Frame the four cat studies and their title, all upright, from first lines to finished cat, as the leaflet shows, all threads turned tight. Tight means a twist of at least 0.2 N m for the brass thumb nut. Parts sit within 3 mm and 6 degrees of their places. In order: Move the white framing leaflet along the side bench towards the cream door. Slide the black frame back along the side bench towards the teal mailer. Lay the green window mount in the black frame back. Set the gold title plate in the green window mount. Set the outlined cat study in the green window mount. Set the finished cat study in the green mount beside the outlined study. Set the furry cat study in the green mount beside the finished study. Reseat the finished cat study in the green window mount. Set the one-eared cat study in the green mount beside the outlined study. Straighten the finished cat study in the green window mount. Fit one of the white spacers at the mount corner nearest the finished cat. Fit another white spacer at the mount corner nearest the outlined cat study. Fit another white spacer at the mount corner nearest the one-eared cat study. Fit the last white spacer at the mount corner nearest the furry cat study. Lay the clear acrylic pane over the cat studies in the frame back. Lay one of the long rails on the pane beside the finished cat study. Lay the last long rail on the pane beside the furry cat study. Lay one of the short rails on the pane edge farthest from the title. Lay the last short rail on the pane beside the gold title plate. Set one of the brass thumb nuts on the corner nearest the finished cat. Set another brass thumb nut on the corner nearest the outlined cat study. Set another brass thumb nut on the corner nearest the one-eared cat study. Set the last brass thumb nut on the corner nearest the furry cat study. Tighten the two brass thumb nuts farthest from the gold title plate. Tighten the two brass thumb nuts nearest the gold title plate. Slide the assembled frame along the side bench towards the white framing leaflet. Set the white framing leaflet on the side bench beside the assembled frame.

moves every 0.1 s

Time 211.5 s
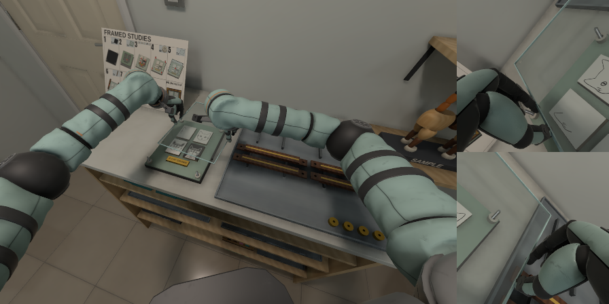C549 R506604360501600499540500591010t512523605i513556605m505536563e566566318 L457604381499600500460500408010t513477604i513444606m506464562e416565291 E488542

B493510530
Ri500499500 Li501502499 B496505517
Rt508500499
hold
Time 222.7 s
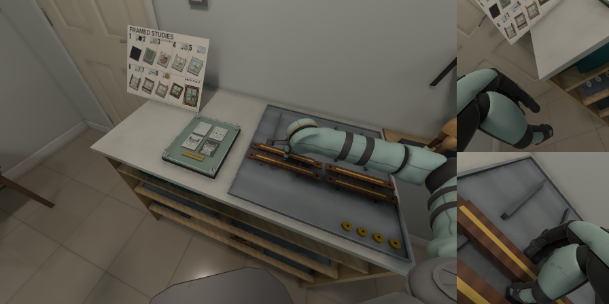C549 R556619354500600500538500592036t513515604i520564606m505564605e611568294 L372583304500600500494500400010t513477604i513444605m506464562e375513212 E488542

R501500499
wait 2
Rt500503500i500497500m500497500
Rt500505500i500494500m500495500
hold
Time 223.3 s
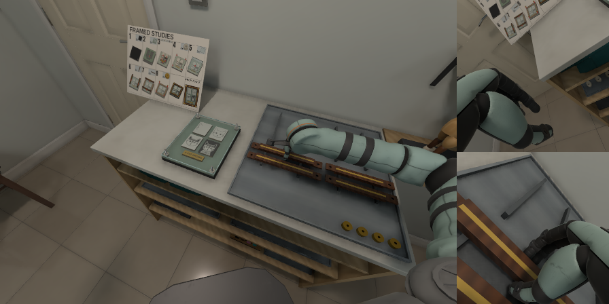C549 R556620354500600500538500592031t513517605i520561606m505561605e611568293 L372583304500600500494500400010t513477604i513444605m506464562e375513212 E488542

Rt500504500i500494500m500495500
Rt500504500i500494500m500495500
Rt500499500i500499500m500495500
Rt500504499i499497499m500499499
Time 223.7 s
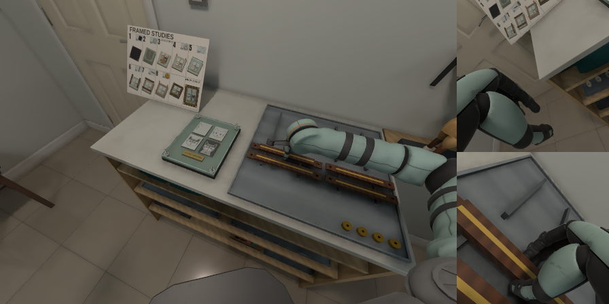C549 R556620354500600500538500592025t513519605i520556606m505557606e611568293 L372583304500600500494500400010t513477604i513444605m506464562e375513212 E488542

Rt501513497i499494498m500497498
Rt502521494i499491497m500494497
Rt502522494i499490497m500492497
R500496499i499489497m499491497
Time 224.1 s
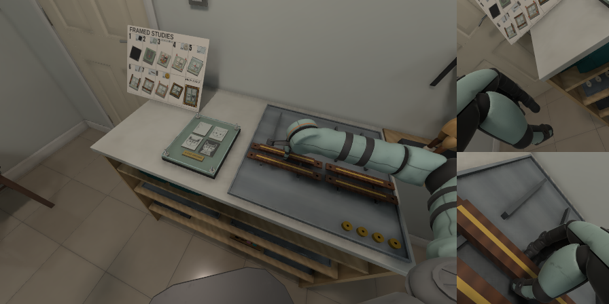C549 R556620354500600500538500592023t513521604i520556605m506557605e611568293 L372583304500600500494500400010t513477604i513444605m506464562e375513212 E488542

R500487499
R500476499i498489497
R500468499500499500500
R497466499500497500500
